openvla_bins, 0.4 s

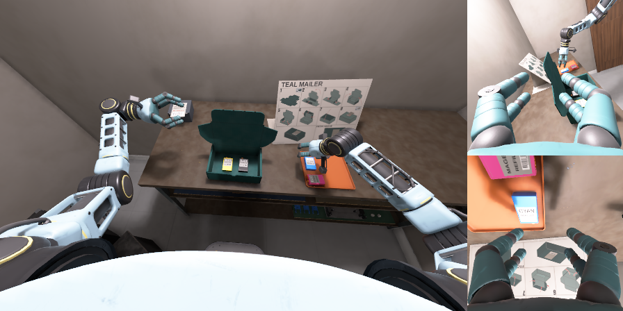R 328 -14 676, 2 11 99, -100 -7 3, 64, tips 19 -40 131, 19 40 131, -19 40 131, -19 -40 131. L -199 -160 562, 100 -1 6, 2 99 -14, 48, tips 18 32 130, 19 -32 131, -19 -32 131, -19 32 131. Base. Head 4 56. Camera 1454, 0 -55 -83

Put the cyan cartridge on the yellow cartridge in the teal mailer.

143 130 134 129 129 127 146 128 128 128 128 128 128 128 128 128 128 128 128 128 128 128 128 128 128 110 128 128 128 128 128 128 128 128 128 128 128 128 128 128 128 128 128
